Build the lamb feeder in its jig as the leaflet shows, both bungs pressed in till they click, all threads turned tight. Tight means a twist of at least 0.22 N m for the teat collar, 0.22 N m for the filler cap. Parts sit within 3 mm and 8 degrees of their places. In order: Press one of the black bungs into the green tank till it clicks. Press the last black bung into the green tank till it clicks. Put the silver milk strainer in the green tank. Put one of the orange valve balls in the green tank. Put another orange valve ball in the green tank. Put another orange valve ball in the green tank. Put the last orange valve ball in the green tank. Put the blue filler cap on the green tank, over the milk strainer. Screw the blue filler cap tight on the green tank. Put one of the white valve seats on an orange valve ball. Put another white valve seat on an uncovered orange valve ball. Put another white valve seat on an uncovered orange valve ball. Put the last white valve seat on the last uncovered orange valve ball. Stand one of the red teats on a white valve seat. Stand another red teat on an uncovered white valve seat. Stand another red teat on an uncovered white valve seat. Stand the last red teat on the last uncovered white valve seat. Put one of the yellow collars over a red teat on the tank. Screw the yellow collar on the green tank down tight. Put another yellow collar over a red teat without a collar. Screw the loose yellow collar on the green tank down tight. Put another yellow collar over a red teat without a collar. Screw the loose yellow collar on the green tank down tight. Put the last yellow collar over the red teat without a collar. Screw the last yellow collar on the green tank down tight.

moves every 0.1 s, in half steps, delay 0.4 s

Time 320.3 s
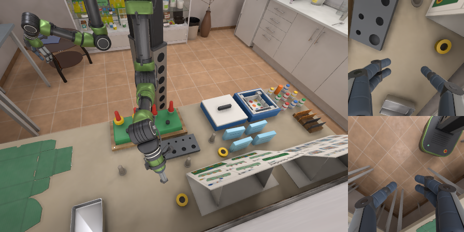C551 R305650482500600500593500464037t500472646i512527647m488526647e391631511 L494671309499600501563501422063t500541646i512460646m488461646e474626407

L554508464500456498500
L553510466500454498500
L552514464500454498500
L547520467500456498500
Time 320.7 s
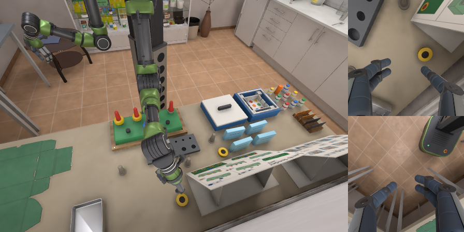C551 R305650482500600500593500464037t500472646i512527647m488526647e391631511 L507673300499600500577501437063t500541646i512460646m488461646e478622396

L542526472500460500500
L528528485500472500500
L513524494
L504516499
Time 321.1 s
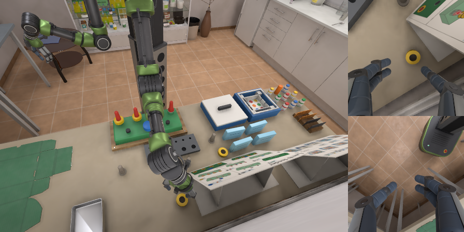C551 R305650482500600500593500464037t500472646i512527647m488526647e391631511 L515676293500600500591500459063t500541646i512460646m488461646e481616385

L498506502
hold
hold
hold
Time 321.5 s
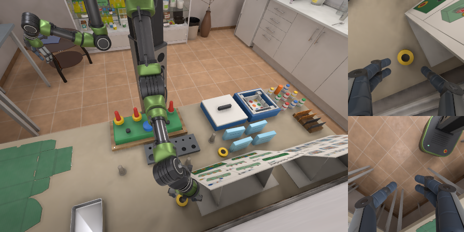C551 R306650482500600500593500464037t500472646i512527647m488526647e391631511 L519680291500600501595501470063t500541646i512460646m488461646e483612380

hold
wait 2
L501496504
hold
hold
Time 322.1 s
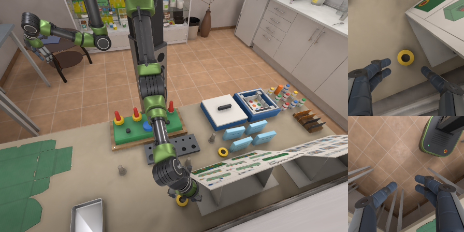C551 R305650482500600500593500464037t500472646i512527647m488526647e391631511 L519680291500600500595500470063t500541646i512460646m488461646e483612380

hold
L501520504
L500542502498500500500
L498560502
L498562502
L498558502
L500550502
L500540502
